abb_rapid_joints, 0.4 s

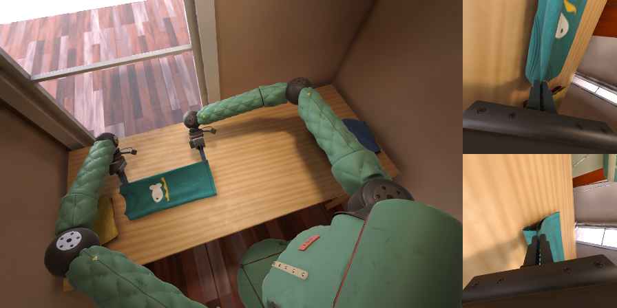R joints 82 36 -99 89 -49 86 -16, 705 -91 64, -67 35 -65, -58 30 76, 4. L joints 92 22 -118 59 110 -110 -84, 881 249 67, -60 32 -73, -65 34 68, 4. Torso joints 661. Base. Camera 284 154 1001, 33 -34 -88, -72 -69 0
T_ROB_R: MoveAbsJ [81.5,36.5,-99.2,89.5,-48.6,86.3,-16.2], vmax, fine, tool0;
T_ROB_R: g_MoveTo 4.1;
T_ROB_L: MoveAbsJ [91.9,21.6,-117.9,58.8,110.4,-110.2,-84.1], vmax, fine, tool0;
T_ROB_L: g_MoveTo 3.6;
Set_torso [660.6];
Set_base [0.0,0.0,0.0];

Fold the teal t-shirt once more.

T_ROB_R: MoveAbsJ [79.9,35.4,-99.4,85.0,-47.0,88.0,-19.3], vmax, fine, tool0;
T_ROB_R: g_MoveTo 5.8;
T_ROB_L: MoveAbsJ [89.8,18.4,-118.1,52.8,109.8,-110.7,-86.7], vmax, fine, tool0;
T_ROB_L: g_MoveTo 5.0;
Set_torso [659.4];
